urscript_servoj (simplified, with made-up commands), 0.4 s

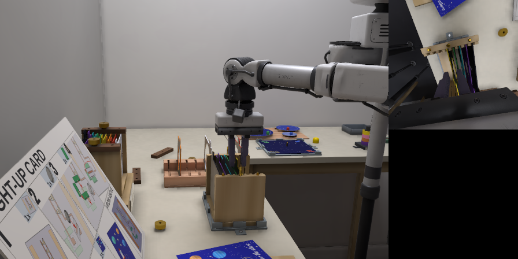R joints -100 95 85 135 83 90 39, 525 184 148, -1 0 -100, 96 29 0, 18. Torso joints 654. Base. Camera 455 1110 454, 19 -95 -24, -98 -19 1
servoj([-1.7509, 1.6550, 1.4877, 2.3528, 1.4527, 1.5776, 0.6749])
rq_move(213)
set_torso([0.654])
set_base([0.000, 0.000, 0.0000])

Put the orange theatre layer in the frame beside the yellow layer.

servoj([-1.6885, 1.7231, 1.3664, 2.3097, 1.3211, 1.6249, 0.6375])
